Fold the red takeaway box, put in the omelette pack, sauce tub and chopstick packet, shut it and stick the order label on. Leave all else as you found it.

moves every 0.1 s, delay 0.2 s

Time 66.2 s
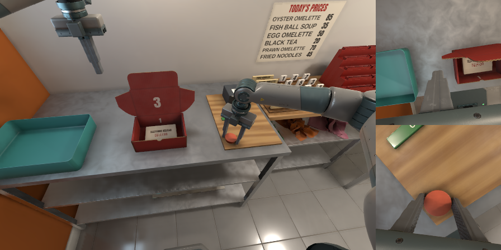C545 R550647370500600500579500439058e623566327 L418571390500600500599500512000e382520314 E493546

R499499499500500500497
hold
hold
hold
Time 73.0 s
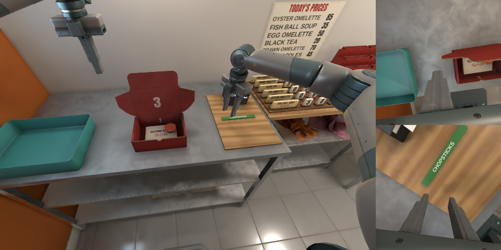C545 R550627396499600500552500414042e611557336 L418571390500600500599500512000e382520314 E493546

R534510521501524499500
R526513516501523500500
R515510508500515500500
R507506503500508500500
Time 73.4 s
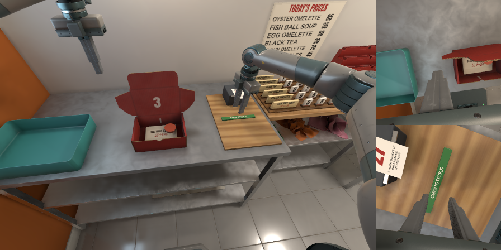C545 R564630405500600500525500403042e612558335 L418571390500600500599500512000e382520314 E493546

R501501500
R499499499
hold
hold
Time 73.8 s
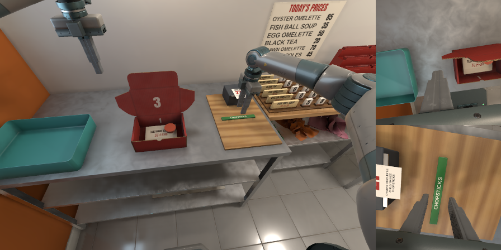C545 R568633408499600499512499401042e612559335 L418571390500600500599500512000e382520313 E493546

hold
hold
R498498499
hold
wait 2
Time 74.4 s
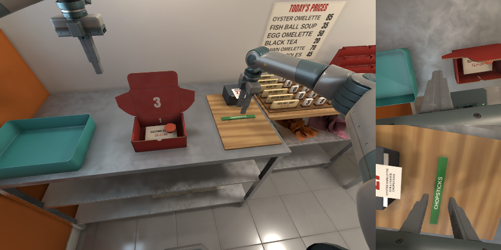C545 R568633408500600500512500401042e612559335 L418571390500600500599500512000e382520314 E493546

R500523499
R501543500
R501546499
R501530500
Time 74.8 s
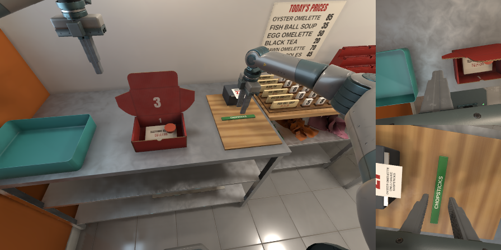C545 R567634408500600500512500401042e612560335 L418571390500600500599500512000e382520314 E493546

R500513499
hold
hold
R500499499501500500497
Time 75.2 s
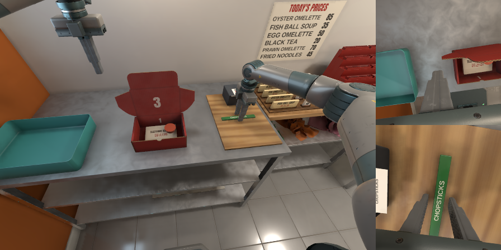C545 R568647408500600499512499401042e610566335 L418571390500600500599500512000e382520313 E493546

R499499499501500500496
R499499499500500500497
hold
R500498499500500500497
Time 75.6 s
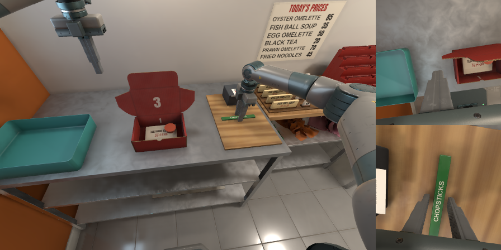C545 R568647408500600500512500401038e611566335 L418571390500600500599500512000e382520314 E493546

R500498499
R500498499500500500497
hold
R499499499500500500497
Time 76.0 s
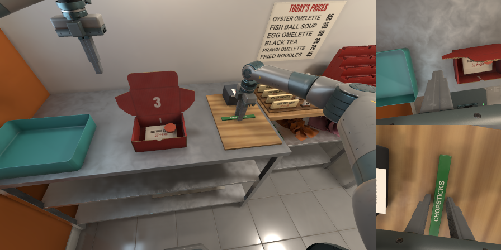C545 R568647408500600500512500401033e611566335 L418571390500600500599500512000e382520314 E493546

R500499499
R500499499500500500497
hold
R500499499500500500497
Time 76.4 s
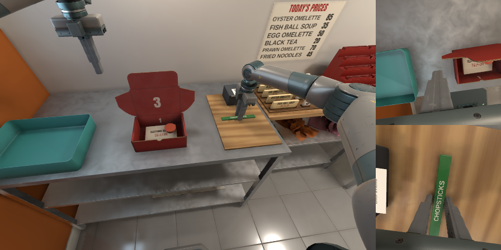C545 R568647408500600500512500401027e611566335 L418571390500600500599500512000e382520314 E493546

hold
R500499498501500500497
hold
hold
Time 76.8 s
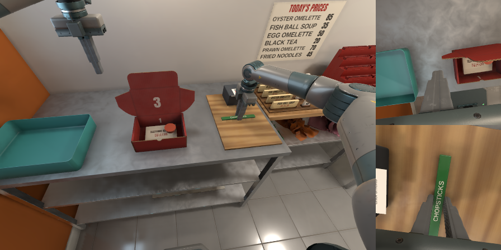C545 R568647408500600500512500401022e610566335 L418571390500600500599500512000e382520314 E493546

R499499499500500500496
R499499499500500500508
hold
hold
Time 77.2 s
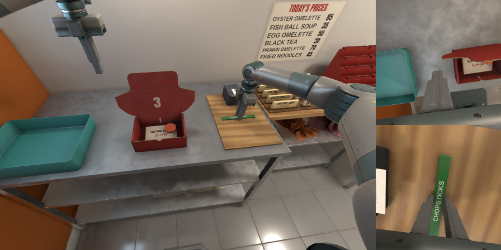C545 R568647408500600500512500401021e611566335 L418571390500600500599500512000e382520314 E493546

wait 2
R500476499
R499454498
R494437494
R487438487
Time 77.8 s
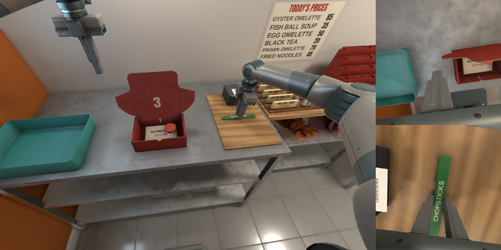C545 R568644408500600500512500401021e611566335 L418571390500600500599500512000e382520313 E493546

R474452476
R462469466
R454485458
R451494455
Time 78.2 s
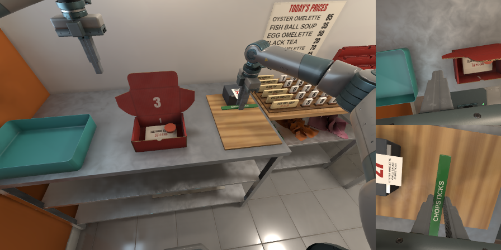C545 R562625403500600501512501401021e614557334 L418571390500600500599500512000e382520314 E493546

R449499454499500500500
R448500454e486500508
R448500454
R449500454
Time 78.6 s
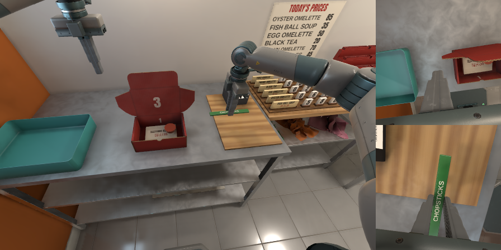C545 R545622389500600501512501401021e613556335 L418571390500600500599500512000e382520314 E493546

R447501455
R446501459
R442501467
R438501477
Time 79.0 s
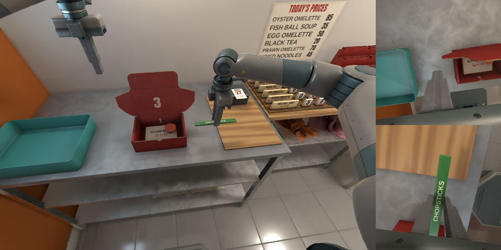C545 R527623374500600501512501401021e607556338 L418571390500600500599500512000e382520314 E493546

R434501487
R433501495
R433501500
R433501502
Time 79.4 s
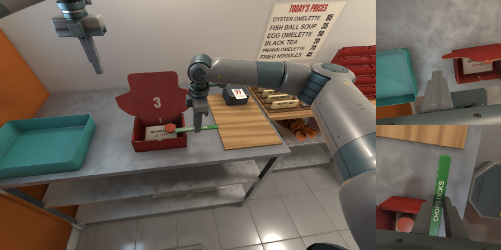C545 R506624366500600500512500401021e591557345 L418571390500600500599500512000e382520314 E493546

R433502502
R434502502
R443503504
R456504505
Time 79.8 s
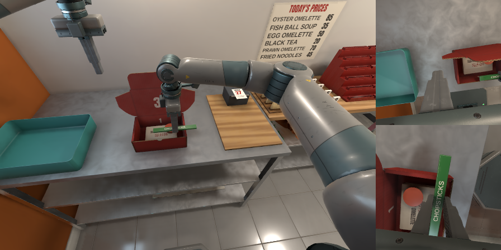C545 R483625367501600499512499401021e569558349 L418571390500600500599500512000e383520314 E493546

R474503504
hold
hold
hold
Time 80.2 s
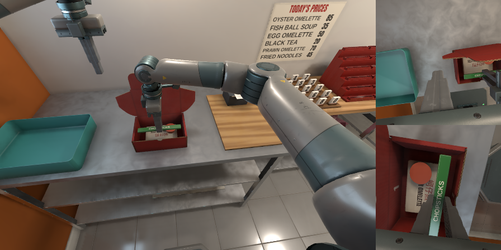C545 R469626369500600500512500401021e552559350 L418572390500600500599500512000e383520314 E493546

hold
hold
hold
hold
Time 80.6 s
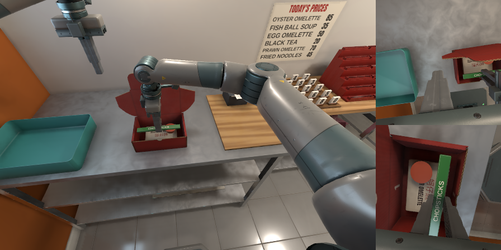C545 R468626369500600500512500401021e551559350 L418571390500600500599500512000e383520314 E493546

R502499499
R503499500
hold
hold
R501499499
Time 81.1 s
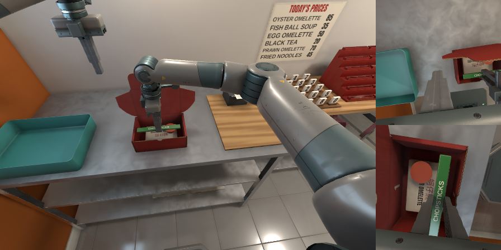C545 R468626369500600500512500401021e552559350 L418571390500600500599500512000e383520314 E493546

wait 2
R501513499
R501528499
R501539499
R501540499
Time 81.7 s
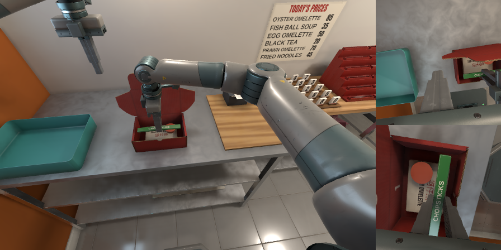C545 R469627369500600500512500401021e552559350 L418571390500600500599500512000e383520314 E493546

R501531499
R501521498500499500513
R501510499
hold
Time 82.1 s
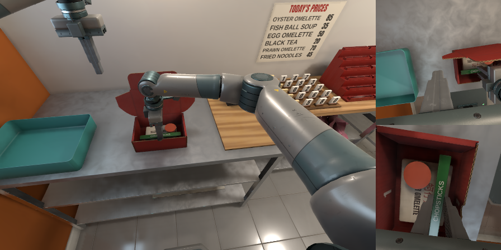C545 R469640369500600500512500401021e551567349 L418572390500600500599500512000e383520313 E493546

hold
R501499499
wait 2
R501489499
R501479499
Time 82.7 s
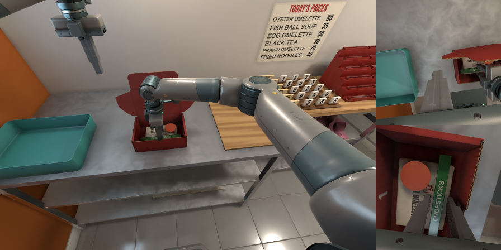C545 R469643369500600500513500401034e551568349 L418571390500600500599500512000e383520314 E493546

R501471499
R502469499
R504469499
R506470499500499500516 L505499499
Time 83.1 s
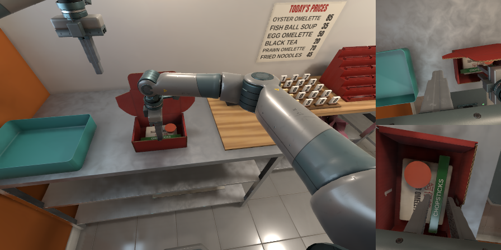C545 R469637369500600500513500401034e551566349 L418571390500600500599500512000e383520314 E493546

R511472500501492500500 L521499503
R516474500502485499500 L541499506
R521479500503479499500 L556499509
R526483501503477499500 L562499510
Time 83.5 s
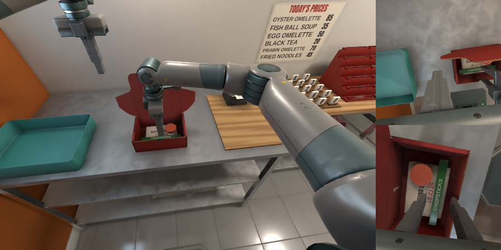C545 R471627370500600501517501402050e553560350 L422571390500600500599500512000e384520314 E493546

R528487501503476499500 L562500510500499500500e547497521
R529489501503476499500 L561501510
R529491501504476498500e527489499 L560503509
R530492501504476498500 L557506507
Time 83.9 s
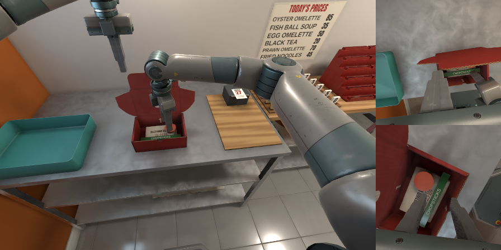C545 R479621370501600505543504410050e561555350 L442572394500600499599500512000e397519321 E493546

R530493501503476498500 L541509504
R529492501503476499500 L521509501
R528492501503476499500 L506509500
R528492500503476498500 L500508498
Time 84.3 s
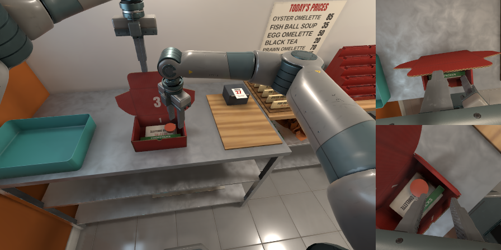C545 R489618371500600509567507426050e570551349 L459573397499600499599501512000e411519327 E493546

R528492501504476498500 L499509491
R529492502504476498500 L501513483
R528491503503476498500 L501517477
R526490504503476498500 L502520474e481508497
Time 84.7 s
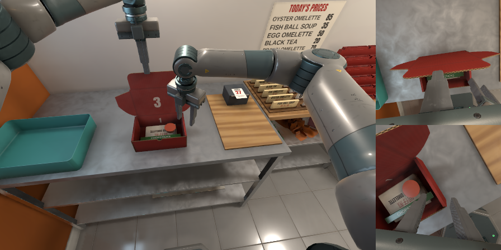C545 R499616371499599514586508449050e582549348 L460575396500600500599500513000e411520327 E493546

R524487507503476498500 L502526473e480508496
R522485510503476499500 L502531474
R519482514503476499500 L501539479
R514480516503476498500 L500544487
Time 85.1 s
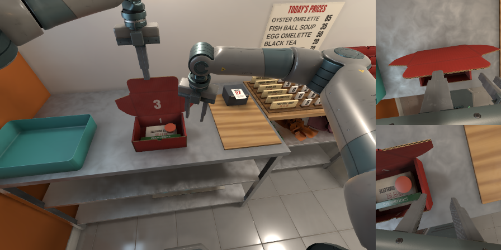C545 R508612374496598517597508476050e592548346 L461577388500600502599500513000e404521326 E493546

R510477516503476498500 L499536494
R508474514504476498500 L499529497
R507474514504476499500 L498526500
R504476517504476499500 L498525504
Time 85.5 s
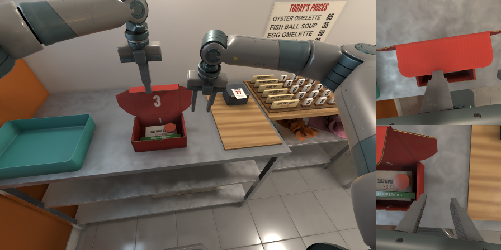C545 R513606378493598519600507505050e599544341 L462589383500600500599500513000e400525324 E493546

R501480522504477499500 L497524508
R497485525503477498500 L497519509
R491491525503476498500 L498495500
R487497524504476498500 L499468489e499480495
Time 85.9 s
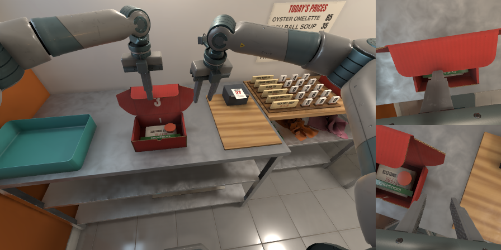C545 R514598385488597520594505533050e601541341 L461598385500600500599500512000e399531326 E493546

R483502523504476499500 L497449480
R482504521504477499500 L490446478501501500500
R484506519503484499500 L472461483503507500500
R486506517 L455479490505513499540
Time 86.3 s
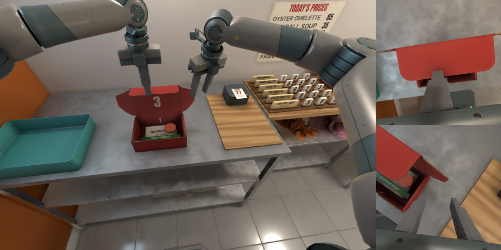C545 R510597393484597519581502559050e597541342 L461588382500600500599500512000e399526324 E493546

R491504511 L442493494507518499540
R494501505 L438499497508520498540e447509470
L440505501509520498514
L445513508509520499500
